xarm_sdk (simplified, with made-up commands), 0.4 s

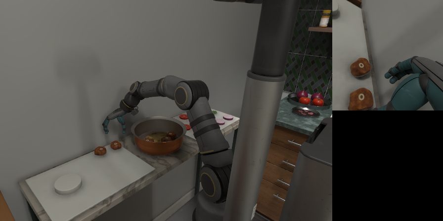R 599 -6 92, 1 1 -100, 71 70 1, 61, tips 12 2 105, 18 76 106, 3 76 105. Base. Camera -183 494 586, 63 -67 -40, -72 -70 2
arm.set_servo_cartesian([598.6, -5.7, 91.7, 179.3, 0.0, 134.5])
arm.set_gripper_position(645)
arm.move_thumb(12.5, 2.4, 104.6)
arm.move_index(17.7, 76.3, 105.9)
arm.move_middle(3.4, 75.9, 105.4)
base.move(0.0, 0.0, 0.0)

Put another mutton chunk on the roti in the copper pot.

arm.set_servo_cartesian([600.8, -2.5, 30.4, 179.3, -0.1, 134.7])
arm.set_gripper_position(643)
arm.move_thumb(12.2, 2.7, 104.6)
arm.move_index(17.6, 76.5, 105.9)
arm.move_middle(3.5, 76.1, 105.4)
base.move(0.1, 0.1, 0.0)
